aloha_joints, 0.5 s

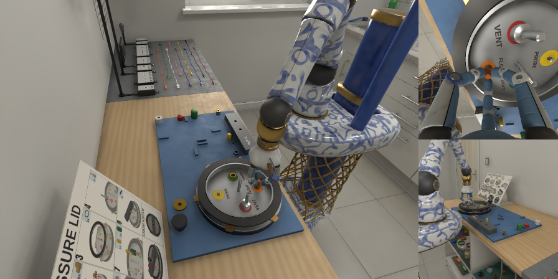R joints -44 31 -5 111 5 38 76, 392 278 72, 0 1 -100, 76 -65 -1, 13, tips 0 -15 146, 12 7 147, -13 7 146. Torso joints 525. Base. Camera 675 701 639, -20 -74 -64, -97 25 3
[-0.762, 0.539, -0.085, 1.942, 0.084, 0.658, 1.332, 0.09, 0.000, -0.015, 0.146, 0.012, 0.007, 0.147, -0.013, 0.007, 0.146, 0.525, 0.000, 0.000, 0.000]

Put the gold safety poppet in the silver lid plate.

[-0.721, 0.450, -0.093, 1.995, 0.076, 0.692, 1.279, 0.18, 0.000, -0.020, 0.146, 0.018, 0.011, 0.147, -0.018, 0.011, 0.146, 0.525, 0.000, 0.000, 0.000]
